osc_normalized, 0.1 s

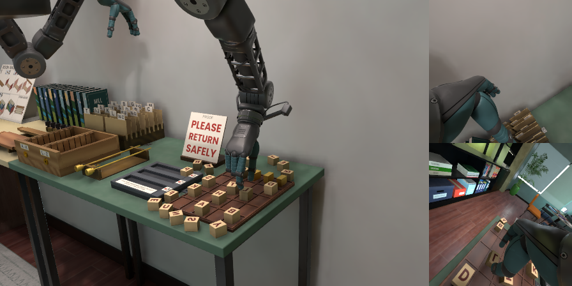R 286 -506 858, 0 0 -100, -99 -14 0, 23, tips 15 20 124, 15 74 125, 6 43 74, -10 40 66. L 458 116 1211, 0 0 -100, -100 0 0, 96, tips 15 12 123, 21 -106 124, 4 -106 125, -13 -107 122. Camera -414 -1000 1235, 73 61 -31, 63 -78 -6

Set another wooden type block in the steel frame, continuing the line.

[0.006, 0.007, -0.028, -0.007, -0.012, 0.001, 0.51, 0.000, 0.000, 0.000, 0.000, 0.000, 0.000, 0.000, 0.000, 0.000, 0.000, 0.000, 0.000, 0.000, 0.000, 0.000, 0.000, 0.000, 0.000, -1.00, 0.000, 0.000, 0.000, 0.000, 0.000, 0.000, 0.000, 0.000, 0.000, 0.000, 0.000, 0.000]
